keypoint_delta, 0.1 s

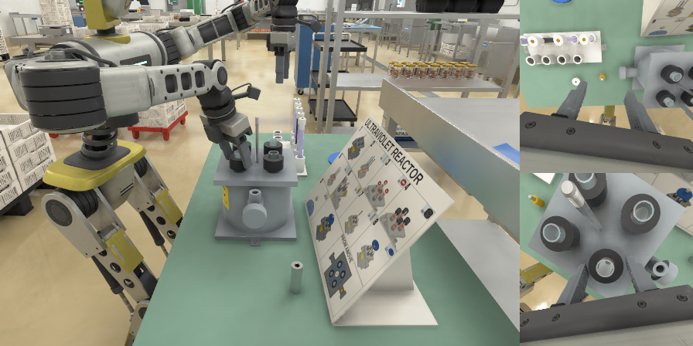R -50 327 718, 24 94 24, 70 0 -72, 57. L 65 191 979, 0 100 0, -28 0 -96, 58. Base. Camera 523, 0 45 89, 100 -1 0

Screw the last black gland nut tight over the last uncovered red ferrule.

R516500490452500491489500545 L500500500
